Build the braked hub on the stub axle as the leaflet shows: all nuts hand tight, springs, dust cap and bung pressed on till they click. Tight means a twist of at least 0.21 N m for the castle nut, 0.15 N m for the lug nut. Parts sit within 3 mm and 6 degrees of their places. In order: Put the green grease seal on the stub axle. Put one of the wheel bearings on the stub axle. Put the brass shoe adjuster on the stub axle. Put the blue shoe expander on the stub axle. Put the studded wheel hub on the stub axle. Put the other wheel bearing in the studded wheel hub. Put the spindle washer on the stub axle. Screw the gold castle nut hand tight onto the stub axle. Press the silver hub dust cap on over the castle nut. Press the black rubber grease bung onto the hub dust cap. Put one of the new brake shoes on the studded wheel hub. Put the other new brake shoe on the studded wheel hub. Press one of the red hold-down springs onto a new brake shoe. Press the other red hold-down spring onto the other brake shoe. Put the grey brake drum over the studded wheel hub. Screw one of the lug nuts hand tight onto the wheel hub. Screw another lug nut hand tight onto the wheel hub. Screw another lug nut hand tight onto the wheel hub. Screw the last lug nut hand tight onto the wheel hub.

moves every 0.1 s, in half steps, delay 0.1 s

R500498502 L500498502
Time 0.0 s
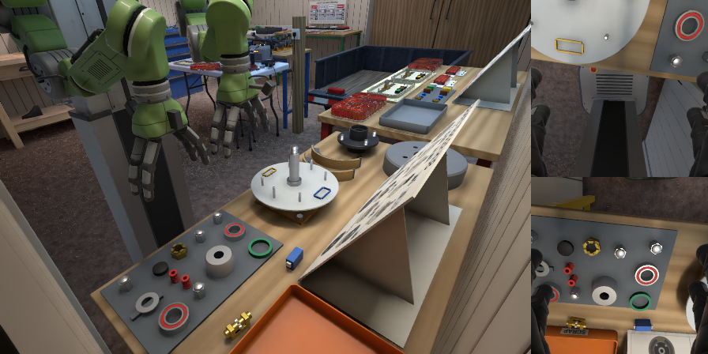C532 R449571372500600500555500584126t518426647i518574647m482574647r482426647e387529413 L482567403500600500445500416126t518574647i518426647m482426647r482574647e455524472

B500505498
B500517492
L500500504 B501532484
B502544478
R507496513 B502551475
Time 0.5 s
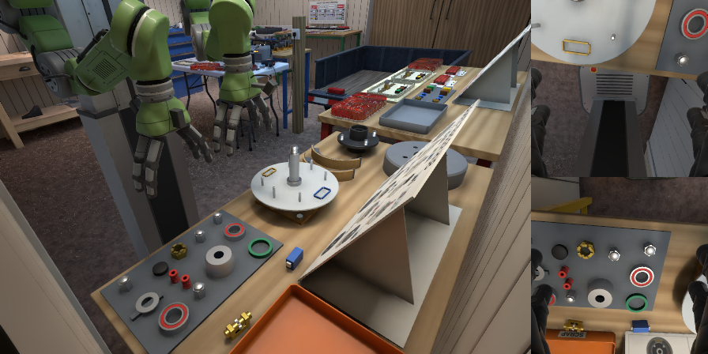C532 R451571377500600501557499582126t518426647i518574647m482574647r482426647e390529418 L484567406500600501443501418126t518574647i518426647m482426647r482574647e459524477

B501550475
B501542479
B501528486
hold
hold
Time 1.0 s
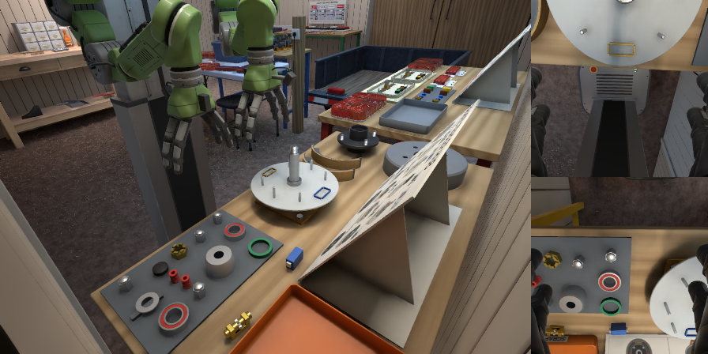C532 R459570393499600499563501578126t518426647i518574647m482574647r482426647e400529438 L495567420499600499437499422126t518574647i518426647m482426647r482574647e474524490

hold
hold
hold
hold
hold
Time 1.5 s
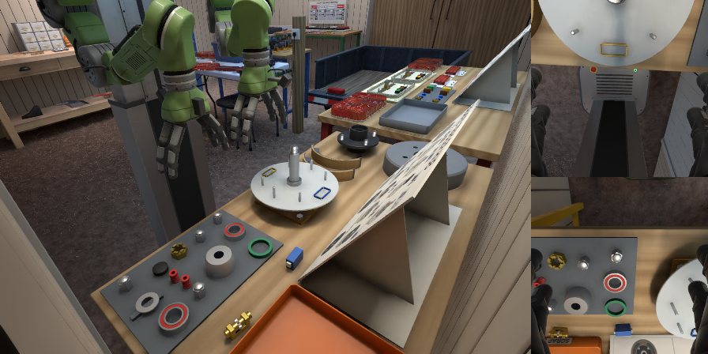C532 R457571391500600500563500578126t518426647i518574647m482574647r482426647e400529438 L493567418500600500437500422126t518574647i518426647m482426647r482574647e474524490

hold
hold
hold
R500500496 L502500502t500499500i500501500m500501500r500499500
R522498484t500506500i500494500m500494500r500506500 L524506519500492500500t500494500i500506500m500506500r500494500
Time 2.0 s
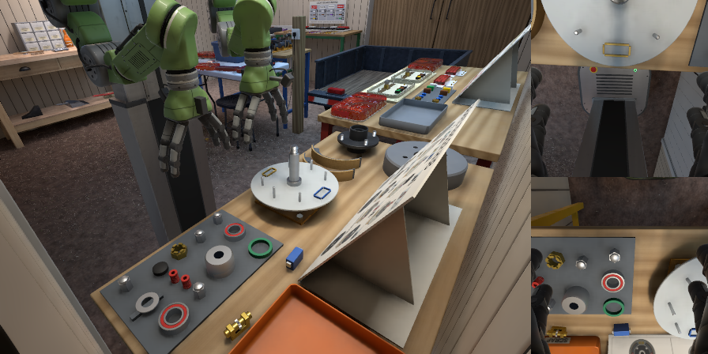C532 R458571391500600500563500578126t518426647i518574647m482574647r482426647e400529438 L493567418500600500437500422126t518574647i518426647m482426647r482574647e474524490

R546498466t500512500i500489500m500489500r500511500 L550512537500484500500t500488500i500512500m500512500r500488500
R568498447500498500500t500511500i500489500m500489500r500511500 L577520552500478500500t500489500i500511500m500511500r500488500
R579498432498492500500t500509499i500489499m500489499r500511499 L590524560500474500500t500491500i500511500m500511500r500489500
R585498420498478500500t500506500i500489500m500489500r500511500 L596526564500472500500t500494500i500511500m500511500r500489500
R579500418498464498500t500505500i500489500m500489500r500511500 L596524564500470498500t500495500i500511500m500511500r500489500
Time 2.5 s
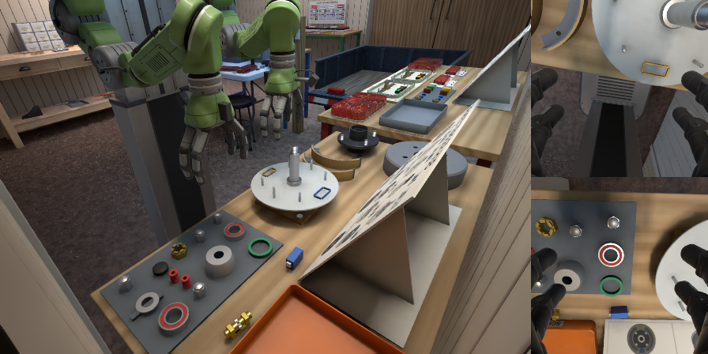C532 R473571379499600501560500580102t518440647i518559647m482559647r482441647e413529427 L510572430499600500451499413103t518560647i518441647m482441647r482559647e475526496

R569510419498458498500t500505500i500488500m500488500r500512500 L596526564502470498500t500495500i500511500m500511500r500489500
R556528425498456498500t500507500i500489500m500489500r500511500 L596524564502470498500t500493500i500511500m500511500r500489500
R540560444498456498500t500508500i500489500m500489500r500511500 L594524566500472498500t500492500i500511500m500511500r500489500
R524590466498456496500t500509500i500488500m500488500r500512500 L596524566500472498500t500491500i500504500m500504500r500495500
R514606481498464496500t500509500i500490500m500490500r500510500 L596524564500472498500t500491500i500505500m500505500r500495500
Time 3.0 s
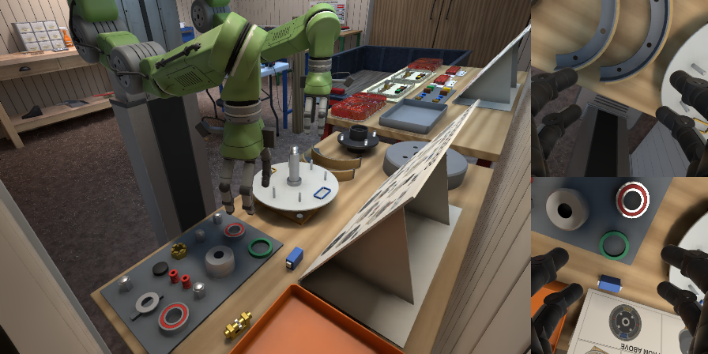C532 R488580361499600501526499596075t518451647i518542647m482542647r482458647e431528411 L534578446499600499475499403075t518549647i518458647m482458647r482542647e479529499

R507604489496476498500t500509500i500495500m500495500r500505500 L596524564502470498500t500491500
R505584490496488498500t500508500i500497500m500497500r500503500 L596524564502470498500t500500499i500506499m500506499r500494499
R503560494t500501500i500498500m500498500r500502500 L596524564500470498500t500485497i500527494m500527494r500473494
R500530498t500510498i500482496m500482496r500518496 L594524562500472498500t500498500i500502500m500502500r500498500
Rt500502500i500499500m500499500r500501500 L590522560500474498500t500499501i500494501m500494501r500506501
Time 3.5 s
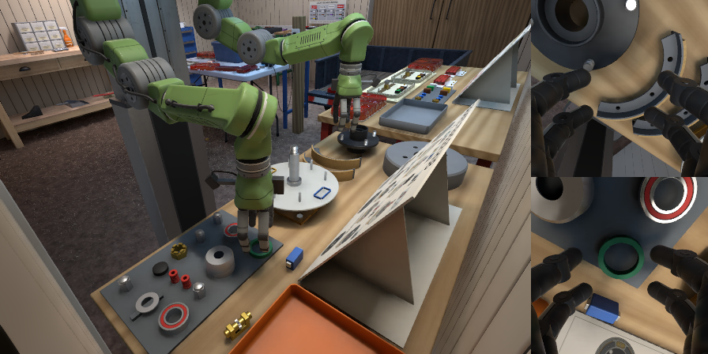C532 R490601358499600501511500599057t518461647i518533647m482533647r482467647e433535409 L559585463499600500502500400045t518535646i518474644m482474644r482526644e490531498

R498500502t500502500i500501500m500501500r500499500 L572516548500480496500
Rt500500501i500508502m500508502r500492502 L551510535500484496500t500501500
Rt500502500 L524504519
hold
Ri500501500m500501500r500499500 L498498500r500501500
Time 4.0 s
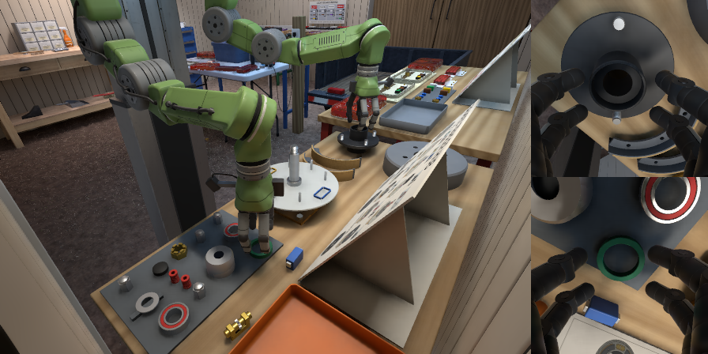C532 R491602358500600500512500599050t518466647i518533647m482533647r482467647e433536410 L573589473499600500516500401060t518538647i518462647m482462647r482537647e500531499

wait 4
R498498502 L498498502
hold
hold
hold
R500512504500506500500
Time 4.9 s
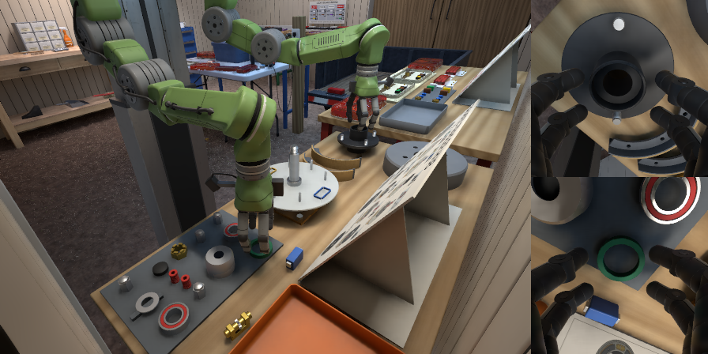C532 R490602358500600500512500599051t518466646i518533647m482533647r482467647e433536410 L573589473500600500515500401060t518538647i518462647m482462647r482538647e500531499

R502524504500512500500
R502530502500512500500
R500528502
R498522502
R498512500
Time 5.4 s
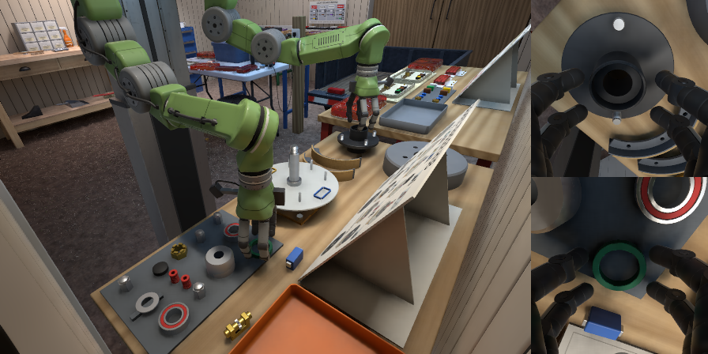C532 R491607359500600500518500598051t518466646i518533647m482533647r482467647e433538409 L573589473500600500515500401060t518538647i518462647m482462647r482538647e500531499

R498506502
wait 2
Ri500501500m500501500
Rt500502500i500497500m500497500r500503500
Rt500508500i500492500m500492500r500509500
Rt500506500i500495500m500495500r500505499
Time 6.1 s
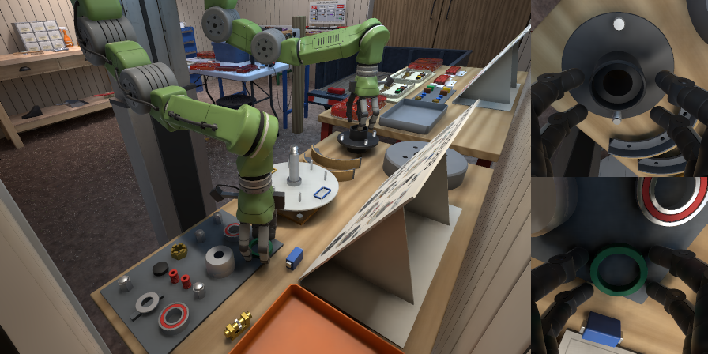C532 R491609359500600500518500598050t518467646i518533647m482533647r482467647e433538409 L573589473500600500515500401060t518538647i518462647m482462647r482538647e500531499

Rt500502499i500495499m500495499r500506498
R496502502t500503499i500492498m500492498r500511497
Rt500504499i500491498m500491498r500512497
Rt500504499i500493498m500493498
Rm500496499
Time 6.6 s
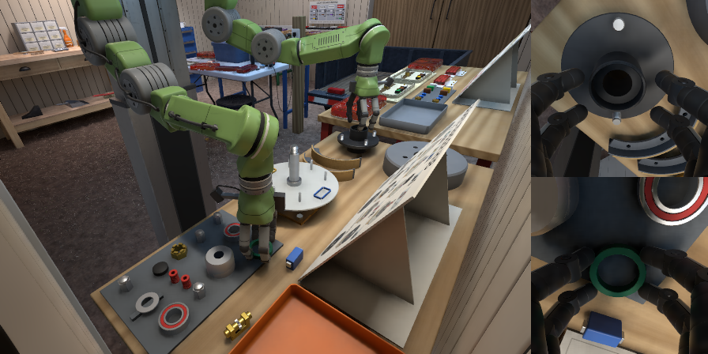C532 R491609358500600500518500598036t518472646i518524645m482524645r482471646e433538409 L573589472500600500515500401060t518538647i518462647m482462647r482538647e500531499

R495498506i500497499m500498499
R497488508e502488498 Le502502498
R499476512502498500500
R504454519t500506499i500494499m500495499r500508498
R509438525t500504500i500496500m500495500r500503500
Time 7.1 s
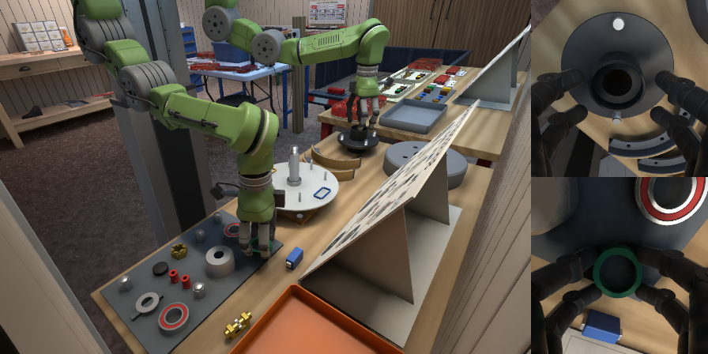C532 R491607359500600500518500598032t518474645i518522645m482522645r482476645e433537410 L573589472500600500515500401060t518538647i518462647m482462647r482538647e500532499

R515426530500498500500i500496500r500503500
R517426534t500503500i500495499m500494499r500504500
R518424536t500504499i500494498m500493498r500506499
R518424538502498502500i500494498
R516426540502496502500
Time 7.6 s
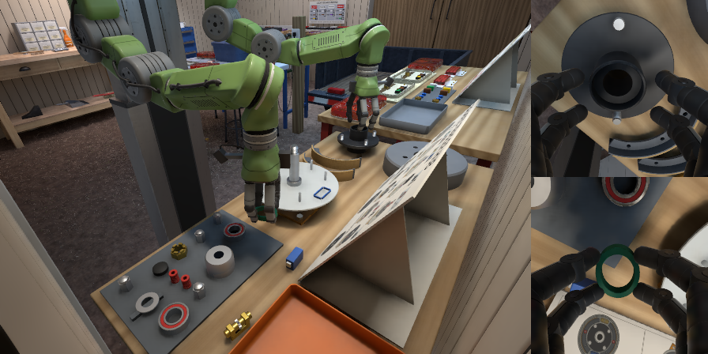C532 R495590367500600500516500599027t518477646i518520645m482519645r482478646e433532413 L573589473500600500515500401060t518538647i518462647m482462647r482538647e500532499

R518426540
R520432544500498500500
R525436551
R528446557502496500500
R532458564
